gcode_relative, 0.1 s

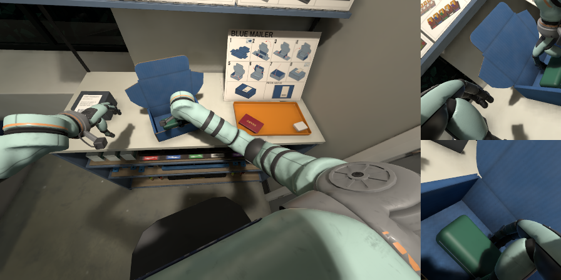R 557 -66 21, 0 0 -100, 100 5 0, 56, tips 12 5 104, 17 73 105, 3 73 105. L 506 138 147, 24 -10 -97, -89 37 -25, 66, tips 13 0 104, 18 -78 105, 4 -79 105. Base. Camera 139 -27 531, 45 -23 -86, -37 -93 6

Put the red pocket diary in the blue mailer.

T1 G91 G1 X-0.1 Y0.0 Z12.0 A0.0 B0.0 C0.0 S55.5
T1 M100 (thumb) 1.0 0.5 0.0
